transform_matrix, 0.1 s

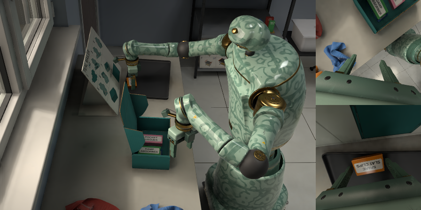R 600 -395 739, -1 0 -100, 4 -100 0, 96. L 456 298 919, 0 -1 -100, -85 -53 0, 69. Base. Camera 688 1274 1941, -11 -77 -63, -99 11 4
right matrix: 0.999 0.037 -0.011 0.600 0.037 -0.999 -0.003 -0.395 -0.011 0.002 -1.000 0.739; gripper: 0.096
left matrix: 0.526 -0.851 0.005 0.456 -0.851 -0.526 -0.005 0.298 0.007 -0.001 -1.000 0.919; gripper: 0.069
base: 0.000 0.000 0.000

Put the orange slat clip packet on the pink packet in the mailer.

right matrix: 0.999 0.046 -0.012 0.600 0.046 -0.999 -0.002 -0.396 -0.013 0.002 -1.000 0.739; gripper: 0.092
